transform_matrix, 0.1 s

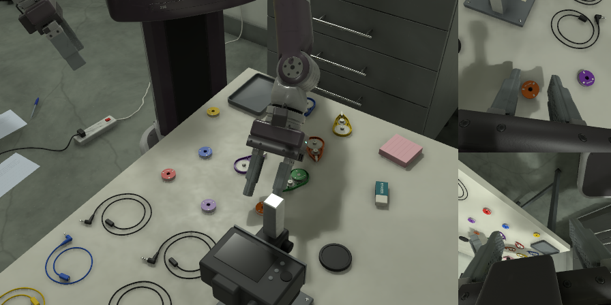R 352 -312 170, 24 37 -90, -97 1 -26, 94. L 714 -52 41, 53 -49 -69, -69 -73 -1, 40. Camera 1347 -279 777, -70 19 -69, 30 95 -4
right matrix: 0.082 -0.967 0.243 0.352 -0.929 0.014 0.370 -0.312 -0.361 -0.256 -0.897 0.170; gripper: 0.094
left matrix: 0.495 -0.687 0.532 0.714 -0.478 -0.727 -0.494 -0.052 0.726 -0.010 -0.688 0.041; gripper: 0.040

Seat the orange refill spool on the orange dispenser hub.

right matrix: 0.083 -0.966 0.244 0.352 -0.929 0.014 0.369 -0.312 -0.360 -0.257 -0.897 0.170
left matrix: 0.494 -0.687 0.533 0.715 -0.477 -0.727 -0.494 -0.052 0.727 -0.010 -0.687 0.037
